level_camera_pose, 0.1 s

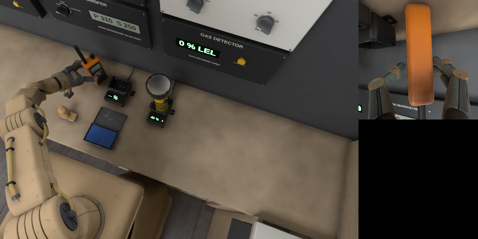R -298 733 456, 52 51 68, -80 0 60, 45, tips 0 -30 122, 10 29 123, -10 29 123. Camera 824, 2 94 33, 100 -2 0
R426683364552551568420500560045t500500500i500500500m500500500

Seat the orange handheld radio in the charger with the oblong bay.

R426683364552551568420500560072t500486501i500515500m500515500
